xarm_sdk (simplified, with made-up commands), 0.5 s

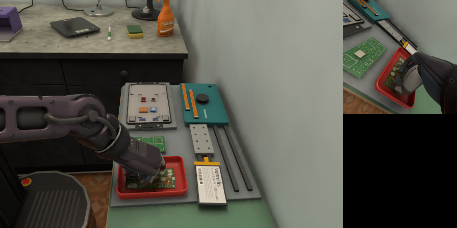R 515 -316 897, -1 4 -100, 100 -2 -1, 7, tips 15 25 91, 15 51 92, 5 37 55, -8 35 49, -18 34 45. Base. Camera 520 -646 1317, 10 78 -61, 99 -9 5
arm.set_servo_cartesian([514.8, -316.3, 896.9, -179.3, -2.5, 89.1])
arm.set_gripper_position(72)
arm.move_thumb(14.6, 24.6, 90.6)
arm.move_index(15.3, 50.5, 91.8)
arm.move_middle(5.4, 37.5, 54.6)
arm.move_ring(-8.1, 35.0, 49.0)
arm.move_little(-18.2, 33.9, 44.8)
base.move(0.0, 0.0, 0.0)

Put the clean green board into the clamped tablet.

arm.set_servo_cartesian([514.0, -315.7, 913.3, -179.3, -2.5, 89.1])
arm.set_gripper_position(100)
arm.move_thumb(14.6, 23.6, 90.6)
arm.move_index(14.3, 54.8, 91.9)
arm.move_middle(5.4, 36.5, 62.2)
arm.move_ring(-8.1, 33.6, 54.1)
arm.move_little(-17.3, 32.7, 48.7)
base.move(-0.2, 0.2, 0.0)
